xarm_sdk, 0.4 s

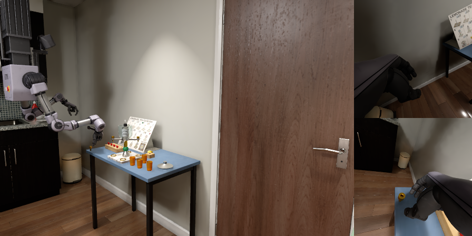R 458 -206 69, -21 13 -97, 54 84 0, 38, tips 15 20 125, 23 73 125, 5 73 125, -11 40 66, -27 38 60. L 500 302 278, 2 -23 -97, -100 4 -3, 33, tips 15 -23 124, 23 -71 125, 5 -71 125, -11 -40 66, -27 -38 59. Base. Camera -449 -2038 557, 73 68 -13, 68 -73 1
right.set_servo_cartesian([457.6, -205.9, 68.6, -179.9, -14.6, 147.4])
right.set_gripper_position(338)
right.move_thumb(15.4, 20.2, 124.9)
right.move_index(22.9, 73.4, 125.3)
right.move_middle(5.0, 73.2, 125.4)
right.move_ring(-11.3, 40.1, 66.2)
right.move_little(-27.0, 37.6, 59.5)
left.set_servo_cartesian([500.3, 302.1, 278.3, -178.5, -13.4, -92.7])
left.set_gripper_position(290)
left.move_thumb(14.9, -22.8, 124.2)
left.move_index(22.6, -70.6, 125.0)
left.move_middle(5.0, -70.5, 125.0)
left.move_ring(-11.3, -40.0, 65.7)
left.move_little(-27.1, -37.7, 59.1)
base.move(0.0, 0.0, 0.0)

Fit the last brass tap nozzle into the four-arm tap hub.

right.set_servo_cartesian([464.6, -189.7, 62.3, -180.0, -14.9, 147.7])
right.set_gripper_position(334)
right.move_thumb(15.5, 20.1, 124.9)
right.move_index(22.6, 73.5, 125.2)
left.set_servo_cartesian([499.9, 301.9, 278.1, -178.5, -13.5, -92.7])
left.move_thumb(14.8, -22.9, 124.2)
left.move_index(22.7, -70.7, 125.0)
left.move_middle(5.0, -70.6, 125.0)
left.move_ring(-11.3, -40.0, 65.8)
left.move_little(-27.3, -37.6, 59.2)
base.move(-0.1, -0.2, 0.0)
